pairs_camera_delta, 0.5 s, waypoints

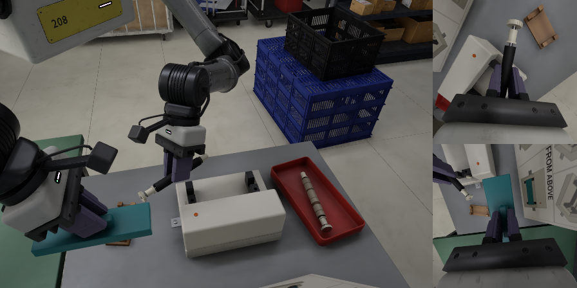R -173 104 420, 42 61 67, 21 66 -73, 13. L -78 56 607, -12 95 30, -66 -30 69, 17. Base. Camera 583, -1 -74 -67

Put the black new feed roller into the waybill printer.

R: position x=+0 y=+0 z=+0 grip=-13 | L: position x=+76 y=-11 z=+20 rotation rx=-1.0 ry=+19.8 rz=+16.8 grip=-16 | base forward=+0 left=+0 turn_left=+0.0
